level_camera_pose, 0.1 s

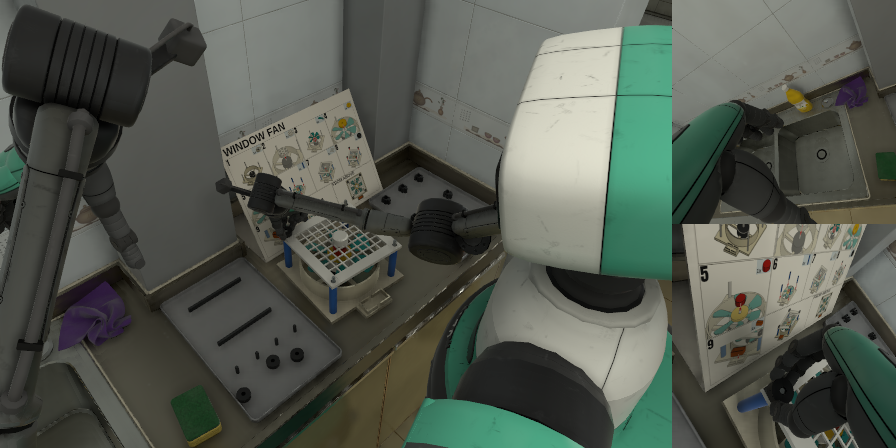R -114 811 841, -2 100 0, 34 0 94, 18, tips 11 31 124, 25 62 125, 5 65 126, -10 40 58, -21 40 52. L -229 332 339, 0 100 0, 87 0 -49, 96, tips 15 12 123, 21 -106 124, 4 -106 125, -13 -107 122, -28 -104 102. Base. Camera 1719, 0 69 73, 100 -1 0
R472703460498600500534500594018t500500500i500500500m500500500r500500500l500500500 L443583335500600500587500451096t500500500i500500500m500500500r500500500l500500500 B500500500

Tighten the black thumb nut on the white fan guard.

R472703460498600499538501593003t509532486i497487495m500483493r499501499l500501500
